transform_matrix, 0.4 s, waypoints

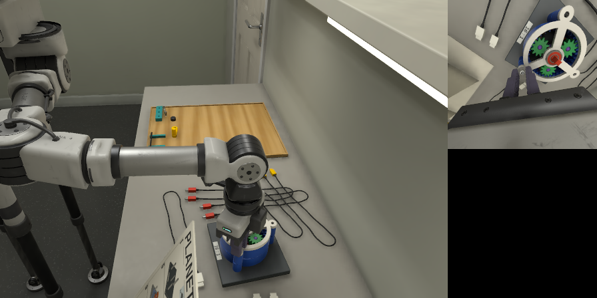R 679 -393 93, 0 -1 -100, 59 81 -1, 15. Base. Camera 587 -802 641, 11 80 -59, 99 -12 2
matrix: -0.810 0.586 0.004 0.679 0.586 0.810 -0.012 -0.393 -0.010 -0.007 -1.000 0.093; gripper: 0.015
base: 0.000 0.000 0.000

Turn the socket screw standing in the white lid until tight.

matrix: -0.028 1.000 0.002 0.679 1.000 0.028 -0.010 -0.393 -0.010 0.002 -1.000 0.093; gripper: 0.000
